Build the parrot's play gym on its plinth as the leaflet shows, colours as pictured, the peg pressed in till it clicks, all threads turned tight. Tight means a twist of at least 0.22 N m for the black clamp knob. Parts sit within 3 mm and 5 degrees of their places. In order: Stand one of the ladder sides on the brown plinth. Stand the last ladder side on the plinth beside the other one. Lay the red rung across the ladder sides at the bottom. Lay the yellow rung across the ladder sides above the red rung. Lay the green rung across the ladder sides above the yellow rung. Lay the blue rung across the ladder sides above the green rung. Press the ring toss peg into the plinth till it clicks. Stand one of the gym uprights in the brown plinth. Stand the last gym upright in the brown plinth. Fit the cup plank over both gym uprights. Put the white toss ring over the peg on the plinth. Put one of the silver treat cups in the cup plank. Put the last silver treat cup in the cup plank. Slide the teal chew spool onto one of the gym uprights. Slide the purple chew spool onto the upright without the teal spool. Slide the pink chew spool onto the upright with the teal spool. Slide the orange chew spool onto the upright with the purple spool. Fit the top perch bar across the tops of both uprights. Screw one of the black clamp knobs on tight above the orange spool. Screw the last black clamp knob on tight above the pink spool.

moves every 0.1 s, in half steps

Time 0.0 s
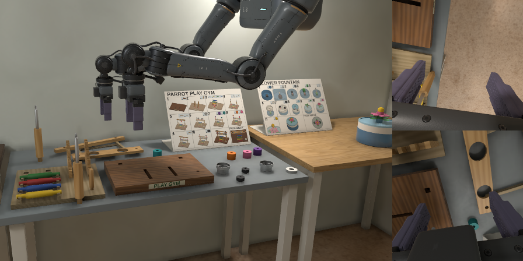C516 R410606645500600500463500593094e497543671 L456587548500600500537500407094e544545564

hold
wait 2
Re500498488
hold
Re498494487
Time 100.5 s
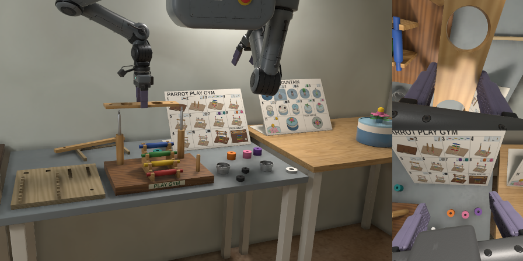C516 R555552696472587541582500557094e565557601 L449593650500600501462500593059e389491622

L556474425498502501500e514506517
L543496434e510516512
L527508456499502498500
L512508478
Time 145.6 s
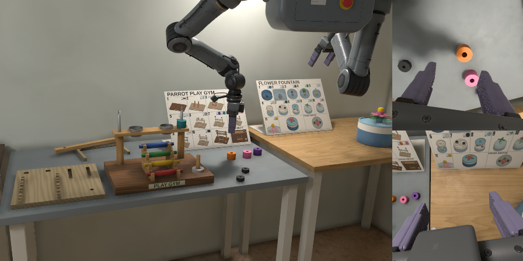C516 R644552710474587543586500552094e649557614 L547625670500600500514500599064e488524637

L578550554
L580548553
L579548551
L579550551
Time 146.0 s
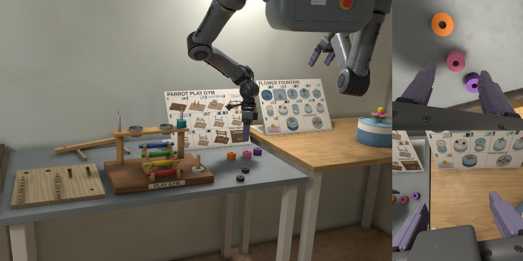C516 R644552710474587543586500552094e649557614 L564636681500600500514500599064e508531647

L575548549
L558536538
L539524527
L518512512
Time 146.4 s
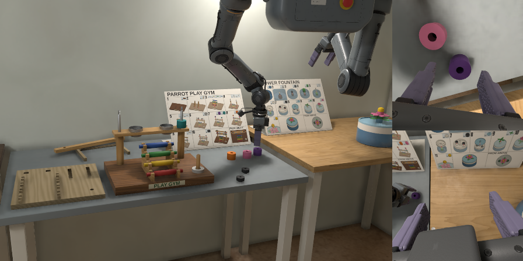C516 R644552710474587543586500552094e649557614 L578644690500600500515501599064e528534651

L505504504
hold
hold
L500520500
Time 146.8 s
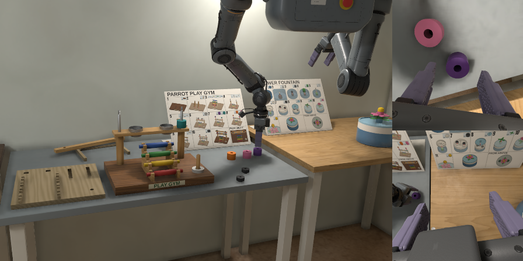C516 R644552710474587543586500552094e649557614 L578645690500600500514500599064e529534652

L500540500
L504548499502502499500
L503544501
L500526500
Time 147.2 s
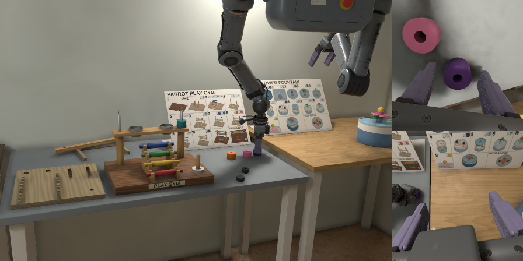C516 R644552709474587543586500552094e649557614 L579654690500600500515500599064e537536650

hold
hold
L498500501500500500460
L500500500500500500460
L500500500500500500460
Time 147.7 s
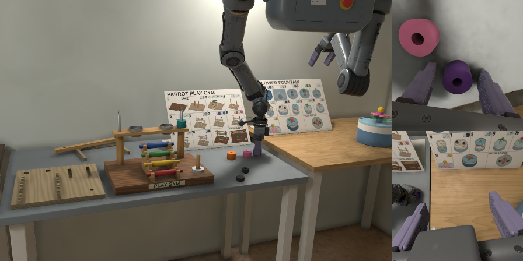C516 R644552710474587543586500552094e649557614 L579655690500600501515499599064e538537650

L500500500
L500500500500500500460
L500500500500500500460
L500500500500500500490
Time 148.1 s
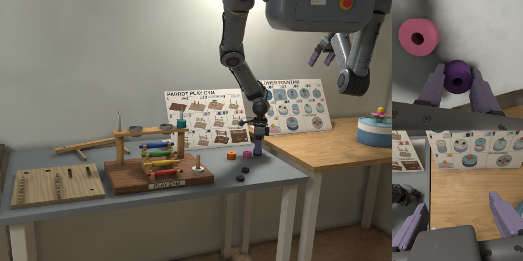C516 R644552709474587543586500552094e649557614 L579655690500600501516499599039e538537650

L500500500500500500490
L500500500500500500490
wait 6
L497480499
L488460496
L457446490e413482506
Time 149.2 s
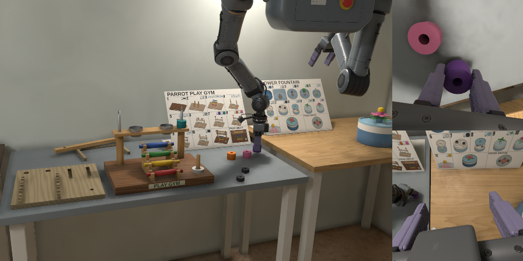C516 R644552710474587543586500552094e649557614 L577649690500600501515499599039e532536650

L434438479e390476500
L420436476
L417436475
L419434474
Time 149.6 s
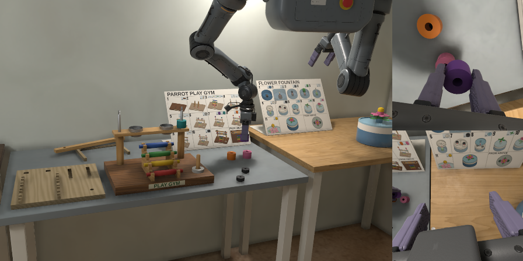C516 R644552710474587543586500552094e649557614 L561637685500600501516499599039e508530648

L417434475
L417436475
L417436475
L417434475
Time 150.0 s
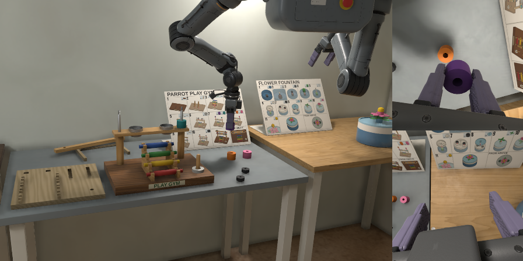C516 R644552709474587543585500552094e649557614 L543622680500600501516499599039e488521641

L418434472
L419434474
L419436474e438442457
L417436475
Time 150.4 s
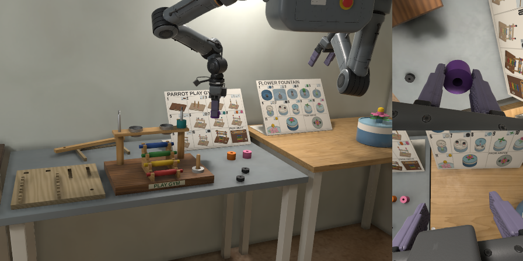C516 R644552709474587543586500552094e649557614 L523605673500600501516499599039e472510630

L416438474
L414444470
L413450466
L411456462
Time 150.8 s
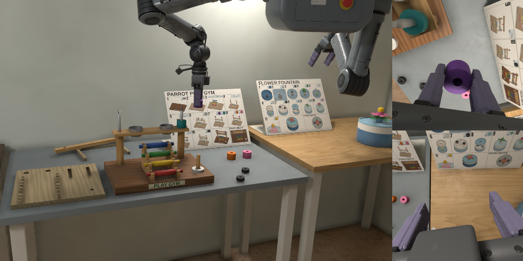C516 R644552709474587543585500552094e649557614 L506594667500600501516499599039e461498616

L409462459
L407470456
L406480451
L406488447
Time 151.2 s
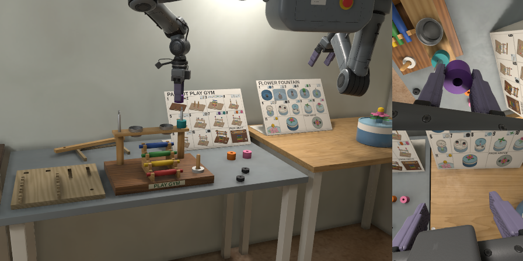C516 R644552710474587543585500552094e649557614 L486588657500600501516499599039e456486598

L407494446
L407498446
L407498446
L409500445
